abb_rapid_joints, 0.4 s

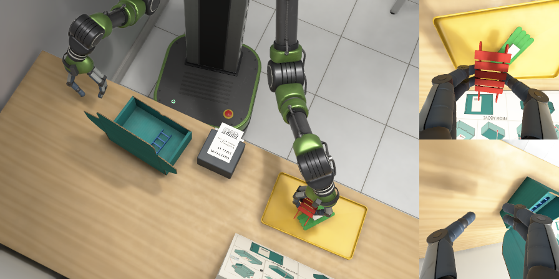R joints 13 -6 136 -18 -99 -110, 458 -289 93, 37 28 -89, -19 96 22, 48, tips 0 -33 145, 12 31 146, -12 32 147. L joints 20 32 86 -21 -85 -132, 660 453 91, 15 -10 -98, 36 93 -4, 34, tips 0 28 145, 12 -23 146, -12 -23 146. Torso joints 588. Base. Camera 994 202 1489, -32 -6 -95, -23 97 2
T_ROB_R: MoveAbsJ [12.6,-5.6,136.1,-18.0,-99.5,-110.0], vmax, fine, tool0;
T_ROB_R: g_MoveTo 47.8;
T_ROB_R: Set_thumb [0.0,-33.2,145.3];
T_ROB_R: Set_index [11.5,31.3,146.3];
T_ROB_R: Set_middle [-11.5,32.0,146.5];
T_ROB_L: MoveAbsJ [20.2,31.8,85.5,-21.5,-84.5,-131.7], vmax, fine, tool0;
T_ROB_L: g_MoveTo 33.7;
T_ROB_L: Set_thumb [0.0,27.8,144.8];
T_ROB_L: Set_index [11.5,-22.8,145.8];
T_ROB_L: Set_middle [-11.5,-23.2,145.9];
Set_torso [588.0];
Set_base [0.0,0.0,0.0];

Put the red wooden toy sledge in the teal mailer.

T_ROB_R: g_MoveTo 48.1;
T_ROB_R: Set_thumb [0.0,-32.8,145.4];
T_ROB_R: Set_index [11.5,32.3,146.3];
T_ROB_R: Set_middle [-11.5,32.3,146.4];
T_ROB_L: MoveAbsJ [6.2,24.3,101.4,-28.1,-97.1,-124.6], vmax, fine, tool0;
T_ROB_L: g_MoveTo 18.6;
T_ROB_L: Set_thumb [0.0,15.7,141.8];
T_ROB_L: Set_index [11.5,-12.4,142.9];
T_ROB_L: Set_middle [-11.5,-14.8,144.0];
